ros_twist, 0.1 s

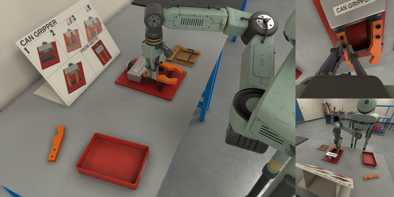R 654 -113 82, 0 0 -100, -8 -100 0, 14. Base. Camera 185 507 712, 44 -55 -71, -79 -62 -2

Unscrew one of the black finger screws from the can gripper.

twist: {linear: {x: 0.000, y: -0.015, z: -0.001}, angular: {x: 0.01, y: 0.01, z: 1.75}}
gripper: {position: 0.009}
cmd_vel: {linear: {x: 0.000, y: 0.000}, angular: {z: 0.00}}
